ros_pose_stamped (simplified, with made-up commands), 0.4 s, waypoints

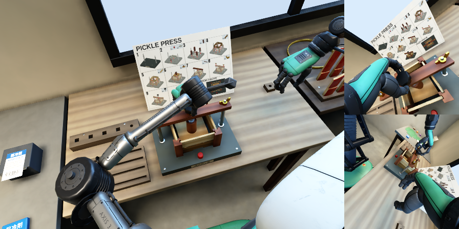R 495 -294 197, 0 0 -100, -4 100 0, 44, tips 15 18 124, 23 76 125, 6 77 126, -10 40 66, -21 39 60. L 510 66 204, 0 0 -100, -100 -4 0, 45, tips 15 -20 125, 24 -80 125, 6 -79 125, -10 -40 66, -21 -39 60. Base. Camera 70 182 796, 59 -6 -81, -24 -97 -10
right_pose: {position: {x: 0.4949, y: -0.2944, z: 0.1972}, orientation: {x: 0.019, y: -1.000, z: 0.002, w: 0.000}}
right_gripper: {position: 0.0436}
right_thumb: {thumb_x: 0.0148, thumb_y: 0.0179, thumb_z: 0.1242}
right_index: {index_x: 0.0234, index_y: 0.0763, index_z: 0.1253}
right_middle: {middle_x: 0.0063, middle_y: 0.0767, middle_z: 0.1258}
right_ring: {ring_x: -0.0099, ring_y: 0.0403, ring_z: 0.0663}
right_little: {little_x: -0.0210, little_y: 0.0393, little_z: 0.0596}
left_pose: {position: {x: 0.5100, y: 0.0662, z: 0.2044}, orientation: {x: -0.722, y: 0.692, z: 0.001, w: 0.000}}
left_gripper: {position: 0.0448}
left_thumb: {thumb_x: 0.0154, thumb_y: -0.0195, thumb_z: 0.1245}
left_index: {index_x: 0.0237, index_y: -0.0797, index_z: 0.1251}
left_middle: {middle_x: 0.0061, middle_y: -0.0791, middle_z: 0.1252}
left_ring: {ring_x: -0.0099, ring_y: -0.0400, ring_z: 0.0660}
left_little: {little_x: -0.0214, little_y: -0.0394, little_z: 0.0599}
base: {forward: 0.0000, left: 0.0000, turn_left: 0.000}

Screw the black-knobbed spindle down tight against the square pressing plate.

right_pose: {position: {x: 0.4949, y: -0.2945, z: 0.1972}, orientation: {x: 0.019, y: -1.000, z: 0.002, w: 0.000}}
right_gripper: {position: 0.0433}
right_thumb: {thumb_x: 0.0150, thumb_y: 0.0178, thumb_z: 0.1244}
right_index: {index_x: 0.0234, index_y: 0.0761, index_z: 0.1253}
right_ring: {ring_x: -0.0100, ring_y: 0.0397, ring_z: 0.0656}
right_little: {little_x: -0.0213, little_y: 0.0393, little_z: 0.0589}
left_pose: {position: {x: 0.5100, y: 0.0662, z: 0.2046}, orientation: {x: -0.719, y: 0.695, z: 0.002, w: 0.000}}
left_gripper: {position: 0.0276}
left_thumb: {thumb_x: 0.0164, thumb_y: -0.0358, thumb_z: 0.1211}
left_index: {index_x: 0.0227, index_y: -0.0677, index_z: 0.1241}
left_middle: {middle_x: 0.0061, middle_y: -0.0701, middle_z: 0.1232}
left_ring: {ring_x: -0.0098, ring_y: -0.0405, ring_z: 0.0612}
left_little: {little_x: -0.0205, little_y: -0.0395, little_z: 0.0564}
base: {forward: 0.0001, left: -0.0003, turn_left: -0.001}
